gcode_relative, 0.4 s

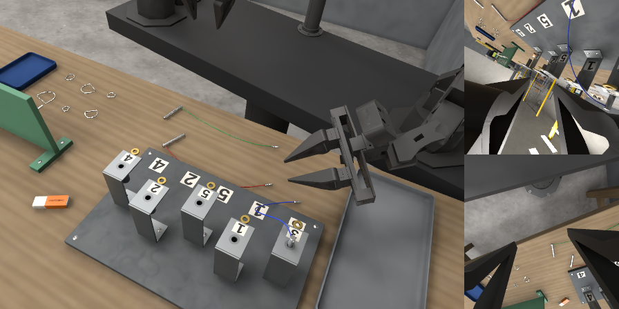R 276 -72 1033, 2 1 -100, -3 100 1, 66. L 506 294 1005, 57 -72 -40, 69 68 -25, 31. Camera 833 384 1408, -55 -34 -76, -59 80 6

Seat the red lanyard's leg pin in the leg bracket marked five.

T2 G91 G1 X-60.0 Y-68.9 Z12.6 A-0.1 B16.5 C-10.5 S33.7
